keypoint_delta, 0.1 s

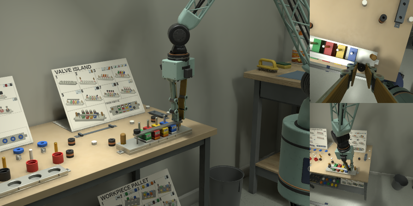R 90 525 1597, 0 100 1, 68 0 73, 27. Base. Camera 621, -1 28 96, 100 2 0

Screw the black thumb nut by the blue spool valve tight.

R499499501515500523487500472 B500500500
